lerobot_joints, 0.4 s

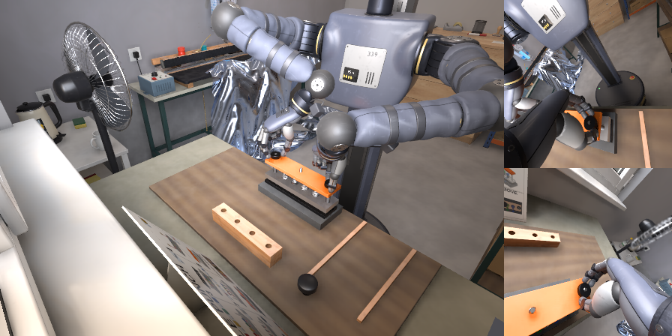R joints 108 18 -114 118 80 -99 154, 441 -101 136, 1 0 -100, 56 -83 0, 26, tips 13 26 124, 24 68 126, 6 67 125, -10 43 56, -22 42 51. L joints 90 24 -97 77 128 -94 -106, 479 86 135, -1 0 -100, 93 38 -1, 26, tips 16 -25 124, 24 -65 125, 7 -68 126, -10 -43 56, -22 -42 50. Torso joints 645. Base. Camera 1083 280 596, -67 -48 -57, -58 81 -1
{"right_j1.pos": 107.7, "right_j2.pos": 17.6, "right_j3.pos": -114.1, "right_j4.pos": 118.4, "right_j5.pos": 79.8, "right_j6.pos": -99.2, "right_j7.pos": 154.2, "right_grip.pos": 27, "right_thumb_x.pos": 13.0, "right_thumb_y.pos": 26.3, "right_thumb_z.pos": 124.1, "right_index_x.pos": 23.8, "right_index_y.pos": 68.3, "right_index_z.pos": 125.8, "right_middle_x.pos": 6.2, "right_middle_y.pos": 67.0, "right_middle_z.pos": 124.6, "right_ring_x.pos": -10.3, "right_ring_y.pos": 43.2, "right_ring_z.pos": 56.0, "right_little_x.pos": -22.1, "right_little_y.pos": 42.2, "right_little_z.pos": 50.8, "left_j1.pos": 90.3, "left_j2.pos": 24.3, "left_j3.pos": -96.9, "left_j4.pos": 76.9, "left_j5.pos": 127.7, "left_j6.pos": -94.2, "left_j7.pos": -106.2, "left_grip.pos": 27, "left_thumb_x.pos": 15.8, "left_thumb_y.pos": -25.2, "left_thumb_z.pos": 124.2, "left_index_x.pos": 24.2, "left_index_y.pos": -65.5, "left_index_z.pos": 125.1, "left_middle_x.pos": 6.5, "left_middle_y.pos": -67.6, "left_middle_z.pos": 125.6, "left_ring_x.pos": -10.1, "left_ring_y.pos": -43.4, "left_ring_z.pos": 55.6, "left_little_x.pos": -21.8, "left_little_y.pos": -41.7, "left_little_z.pos": 50.4, "t1.pos": 644.5, "forward.pos": 0.0, "left.pos": 0.0, "turn_left.pos": 0.0}

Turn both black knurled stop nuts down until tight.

{"right_j1.pos": 112.9, "right_j2.pos": 30.3, "right_j3.pos": -120.5, "right_j4.pos": 132.0, "right_j5.pos": 57.3, "right_j6.pos": -78.1, "right_j7.pos": 118.8, "right_grip.pos": 33, "right_thumb_x.pos": 13.1, "right_thumb_y.pos": 22.9, "right_thumb_z.pos": 124.1, "right_index_x.pos": 23.6, "right_index_y.pos": 71.2, "right_index_z.pos": 125.9, "right_middle_x.pos": 6.2, "right_middle_y.pos": 70.0, "right_middle_z.pos": 124.7, "right_ring_x.pos": -10.3, "right_ring_y.pos": 42.8, "right_ring_z.pos": 56.9, "right_little_x.pos": -21.4, "right_little_y.pos": 41.4, "right_little_z.pos": 51.0, "left_j1.pos": 92.7, "left_j2.pos": 38.7, "left_j3.pos": -99.6, "left_j4.pos": 94.2, "left_j5.pos": 125.6, "left_j6.pos": -64.4, "left_j7.pos": -67.5, "left_grip.pos": 34, "left_thumb_x.pos": 15.9, "left_thumb_y.pos": -22.7, "left_thumb_z.pos": 124.3, "left_index_x.pos": 24.3, "left_index_y.pos": -69.7, "left_index_z.pos": 125.1, "left_middle_x.pos": 6.6, "left_middle_y.pos": -71.1, "left_middle_z.pos": 125.7, "left_ring_x.pos": -10.1, "left_ring_y.pos": -42.4, "left_ring_z.pos": 57.1, "left_little_x.pos": -21.3, "left_little_y.pos": -39.7, "left_little_z.pos": 52.4, "t1.pos": 643.8, "forward.pos": 0.2, "left.pos": 0.0, "turn_left.pos": 0.0}
